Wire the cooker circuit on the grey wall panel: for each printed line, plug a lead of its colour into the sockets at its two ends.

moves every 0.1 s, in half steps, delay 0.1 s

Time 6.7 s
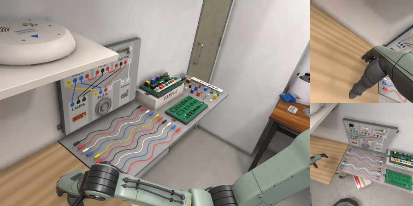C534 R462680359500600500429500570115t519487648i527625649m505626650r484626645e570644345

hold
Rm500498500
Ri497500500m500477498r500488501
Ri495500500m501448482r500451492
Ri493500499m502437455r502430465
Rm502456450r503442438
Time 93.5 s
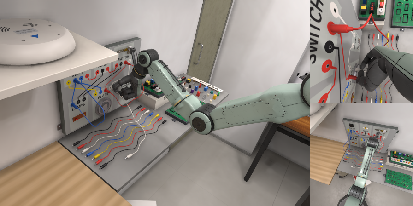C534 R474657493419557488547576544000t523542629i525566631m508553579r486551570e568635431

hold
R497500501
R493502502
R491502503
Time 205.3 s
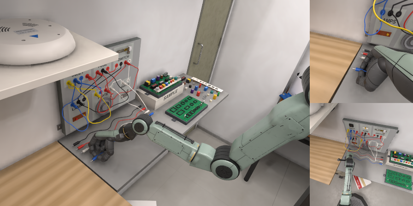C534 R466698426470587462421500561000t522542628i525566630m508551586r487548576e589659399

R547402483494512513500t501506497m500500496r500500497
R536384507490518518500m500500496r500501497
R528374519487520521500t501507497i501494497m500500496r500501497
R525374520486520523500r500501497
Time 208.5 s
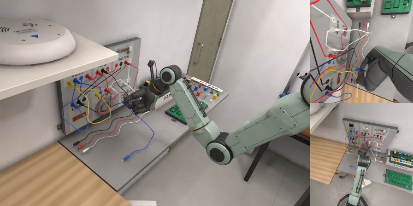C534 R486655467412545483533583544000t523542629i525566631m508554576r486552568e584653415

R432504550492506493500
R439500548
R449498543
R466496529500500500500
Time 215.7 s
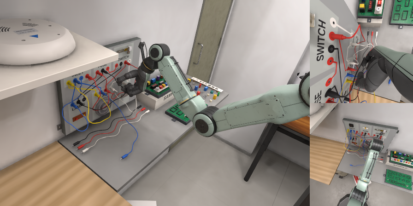C534 R482645488414547480536583543010t522538628i523581630m508553590r487548580e575640432

R567502439543462511500t499491502i499501502m500500501r500500501
R571502434547460511500i499503504
R579500435549460509500t499486504i499500502m500500502
R584500434552462508500t500494501i500498501
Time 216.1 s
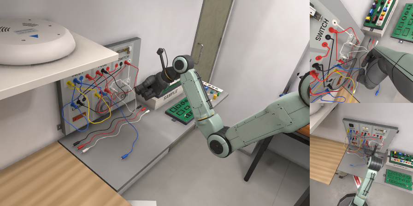C534 R499644476417547472513567573004t522543628i523578630m508553589r487548579e591654419

R564510436551462504500
R536528438547458498500
R505548445540454492500
R478566451533452487500
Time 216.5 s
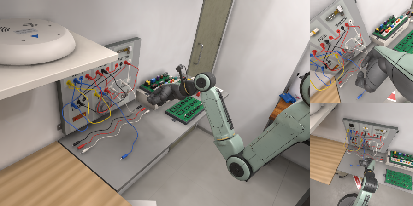C534 R514647462424557467485534593008t522537628i524576631m508553590r487549580e608663403

R463574453530450484500
R458576453529450486500
R457578451529450486500
R457578449529450488500
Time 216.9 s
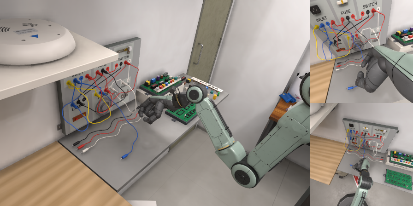C534 R508663451445573459453514587009t522537629i524576631m508553590r487549580e610664398

R459578451528454490500
R463578457528458492500
R476572469518470495500
R490560486507486498500
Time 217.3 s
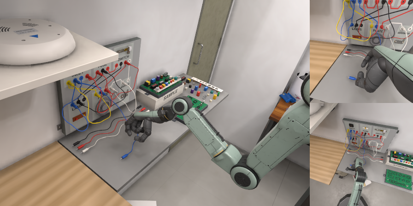C534 R500681440467586460425501566009t522537629i524576631m508553590r487549580e608664397

R499544497
R500526500
R500512500
R500502500502500501500
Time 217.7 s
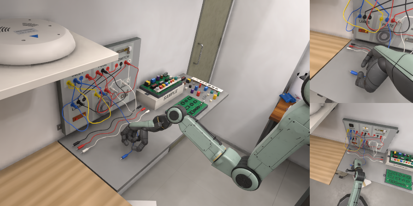C534 R499692439470587461421500561009t522537629i524576631m508553590r487549580e609664396

hold
hold
R499504497
R492518487500504500500
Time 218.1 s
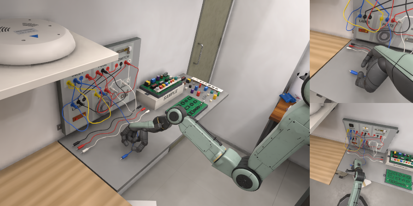C534 R499692439470587462421499561009t522537629i524576631m508553590r487549580e610664395

R484532478499508497500
R483534480499508497500
R490532486500506500500
R495524494
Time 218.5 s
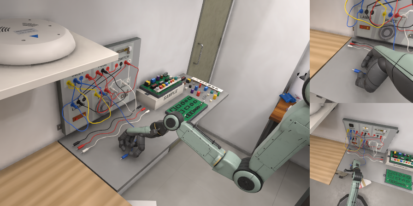C534 R496698435469587462423501564009t522537629i524576631m508553590r487549580e610664394

R501514498
hold
hold
R500502500
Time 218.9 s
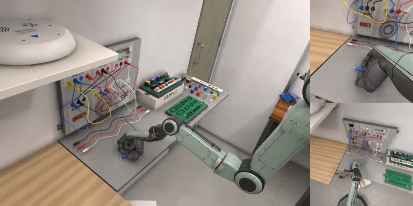C534 R495701434468587463424500565008t523537628i524576631m508553590r487549580e611664393

hold
Rt499501500i500498500
R503502497t499505500i500495500
hold
R503502497i501495500
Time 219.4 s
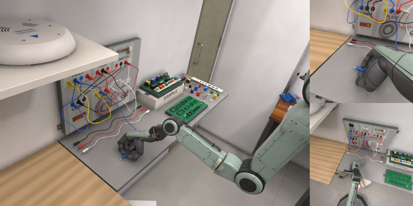C534 R496701434468587463424500565004t523540628i524573631m508553590r487549580e611665393

Ri501495500
Rt500501501i501495500
Rt500498501i500499500
Rt500502499i500497498m500500499r500500499
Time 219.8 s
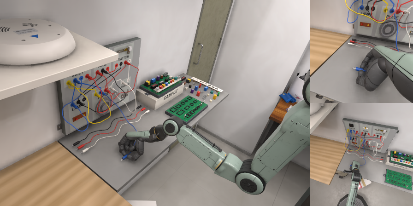C534 R496701434468587463424500565000t523542628i525568631m508553590r487549580e612665392

Rt500505498i501494497m500500496r500500496
R498496499t500506498i501493497
R497470501496504501500m500500496r500500496
R495438503488510505500i501495498m500500496r500500497
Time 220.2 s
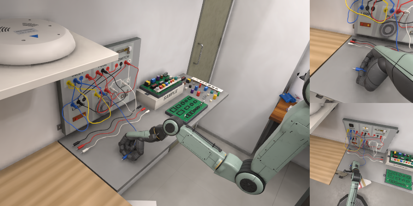C534 R496700433469587463425501566000t522542628i525567630m508553586r487549576e612665392

R492422504472520510500t500503499i500497499m500500496r500500497
R491418503456532513500m500500496r500501497
R490414505448538513500t501504498i501496498m500500496r500501497
R488412505444538512500t501505498i501495498r500501497
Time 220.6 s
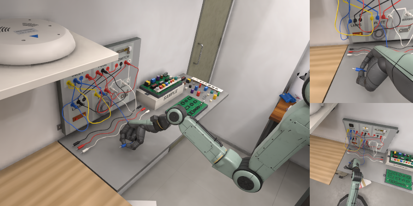C534 R494682434454573450438514577000t522542629i525567631m508553581r487549572e610664394

R484412503444536512500m500501497
R485412502444536512500t501506498i501494497r500501498
R485410502442534511500m500501498r500501498
R485410502441532509500t501507497i501494497r500501498
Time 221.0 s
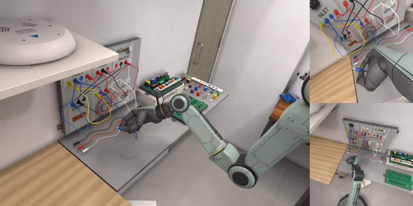C534 R489661434433544440459545579000t522542629i525566631m508554577r487550569e606663397

R480414502439532506500m500500499r500501499
R473418506439532502500
R464432516439530495500
R454448525438528491500
